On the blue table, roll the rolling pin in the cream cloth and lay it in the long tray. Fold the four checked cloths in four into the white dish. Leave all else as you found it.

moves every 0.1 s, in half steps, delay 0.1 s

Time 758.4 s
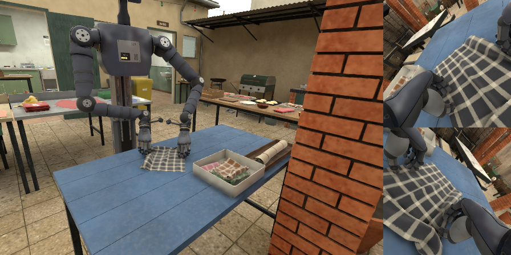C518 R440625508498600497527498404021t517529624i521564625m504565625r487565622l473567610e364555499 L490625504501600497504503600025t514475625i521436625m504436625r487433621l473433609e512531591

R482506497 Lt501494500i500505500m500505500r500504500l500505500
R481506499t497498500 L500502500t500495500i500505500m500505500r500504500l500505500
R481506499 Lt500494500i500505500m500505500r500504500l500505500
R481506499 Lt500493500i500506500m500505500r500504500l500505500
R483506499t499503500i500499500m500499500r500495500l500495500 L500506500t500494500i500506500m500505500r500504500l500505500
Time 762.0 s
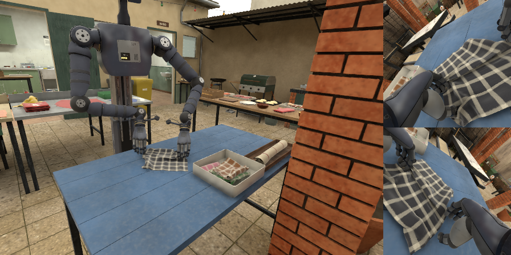C518 R436621504498600497523498403044t515517624i521576626m504576625r487577622l472579609e360554497 L490625504500600497504503600049t515484625i520418625m504422625r487422621l473420609e512531591

R507506494498504499500 L501502503i500501500m501501500
R501512498 L501500503i500502500
R500516500 L501498503t500496499i501501500r500503500l500503500
R502514501 Lt500491499i501503501m500501500
R500508500 L500498500t500490498i500504500m500502499
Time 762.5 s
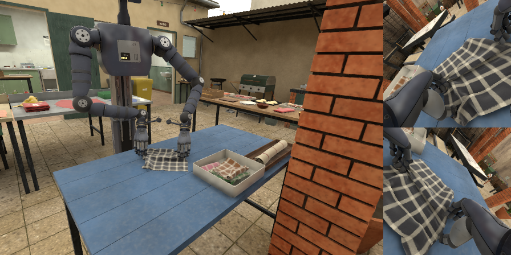C518 R438625503498600497521497402044t515517624i521576626m504576625r487577622l472579609e362555498 L491625504500600497504503600043t515480624i521420625m505423625r487425621l473422609e512531592

Lt500494499m500502500r500502500l499502500
Lt500498500i500502500m500502500r500503500l499503500
Lt500510501m500498500r500497500l500497500
Lm500498500
Li500499500
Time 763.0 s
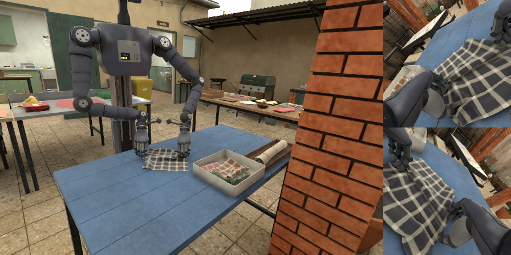C518 R437625503498600497521497402044t515517624i521576626m504576625r487577622l472579609e362555498 L491625504500600497504503600044t515482624i521423625m504423625r487423621l473421609e513531592

hold
hold
R500498500t500503500i500497500m500497500r500497500l500497500 L500496500t500497500i500502500m500502500r500502500l500503500
R500494500t500506499m500498499r500493500l500493500 L500494500t500488500i500511500m500510500r500511500l500511500
R500490500t500502500m500498500r500498500l500498500e499498491 L500488500i500512500m500511500r500512500l500512500
R500486500e502498490 L498484499t500494499i500503499m500501500r500505500l500504500
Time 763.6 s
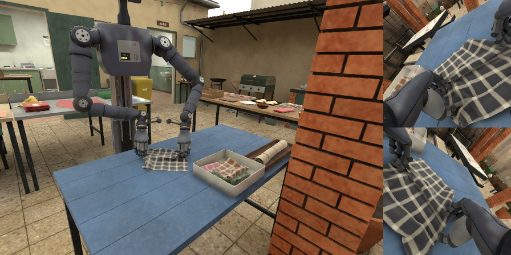C518 R437624503498600497521497402038t515521624i521574626m504574625r487572622l472574609e362555497 L491624504500600497504503600033t515477624i521429625m504429625r487429622l473428609e513530592

R502490501501502498500 L500488500t502479494i500510497m500505498r500504500l500504500
R507496499501506498500 L500494504502498501500t500500501i500502500m500503500r500501500l500502500
R512498498502508501500 L501498509502496501500t499503502l500502500
R513500499502510501500 L502500510t499501501i500500501m500500501r500503500l500503500
R512502498500508500500 L502500510500496500500t502481494i500509498m500504499r500504500l500504500
